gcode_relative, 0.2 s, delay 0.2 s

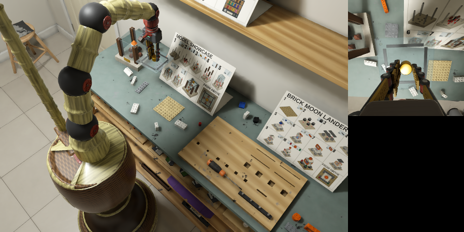R 572 262 212, 0 -1 -100, 25 -97 1, 30. Base. Camera -65 -753 1298, 35 47 -81, 79 -61 -1

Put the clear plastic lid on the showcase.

G91 G1 X2.9 Y55.9 Z6.1 A-0.1 B0.0 C0.7 S18.0
